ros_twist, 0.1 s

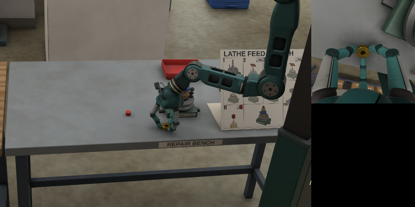R 342 154 17, 0 0 -100, -71 -70 0, 32, tips 0 -25 152, 22 13 152, -20 11 153. Base. Camera -626 1405 1087, 54 -66 -53, -73 -68 9

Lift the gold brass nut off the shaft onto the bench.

twist: {linear: {x: 0.000, y: 0.000, z: 0.000}, angular: {x: 0.00, y: 0.00, z: 0.00}}
gripper: {position: 0.033}
thumb: {thumb_x: 0.000, thumb_y: -0.016, thumb_z: 0.003}
index: {index_x: 0.008, index_y: 0.010, index_z: 0.001}
middle: {middle_x: -0.007, middle_y: 0.009, middle_z: 0.000}
cmd_vel: {linear: {x: 0.000, y: 0.000}, angular: {z: 0.00}}
